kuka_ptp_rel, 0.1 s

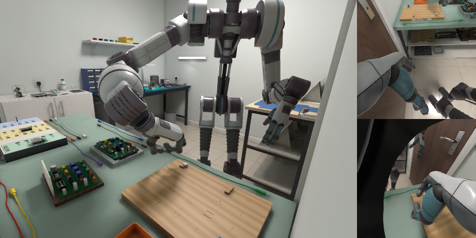R joints 55 44 -61 75 103 -93 -76, 567 -270 65, -33 -9 -94, -28 96 1, 9, tips 24 37 133, 26 79 135, 9 54 92. L joints -22 19 5 138 37 -91 10, 256 187 50, -40 -26 -88, -91 25 34, 119, tips 21 14 152, 30 -130 154, 6 -130 154. Torso joints 569. Base. Camera 1132 -182 376, -95 -8 -31, -9 100 2

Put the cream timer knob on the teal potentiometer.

R: PTP_REL {A1 -0.13, A2 -1.25, A3 0.41, A4 -0.74, A5 -0.10, A6 1.23, A7 1.74}
